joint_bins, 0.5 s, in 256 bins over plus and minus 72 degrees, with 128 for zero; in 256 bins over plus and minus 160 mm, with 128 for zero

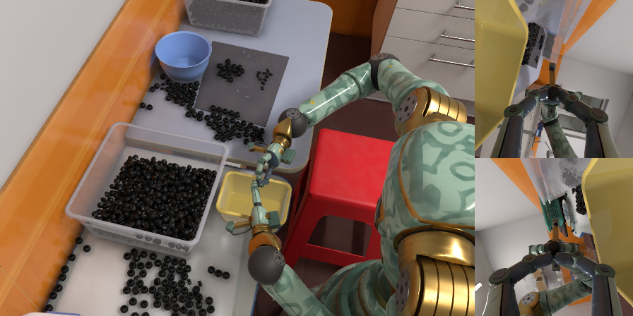R joints 28 67 -45 124 -29 26 -85, 345 -76 846, 27 96 -8, -20 -3 -98, 1, tips 0 -6 85, 0 6 85. L joints 10 8 -21 124 70 -55 144, 347 -66 845, 31 -95 -4, 21 3 98, 4, tips 0 8 96, 0 -7 97. Torso joints 250. Camera 290 451 1604, 11 -60 -79, -97 -22 3

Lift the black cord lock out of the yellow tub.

126 129 129 128 129 129 127 0 128 128 128 128 128 128 128 128 128 128 128 128 128 0 128 124 125 128 134 123 128
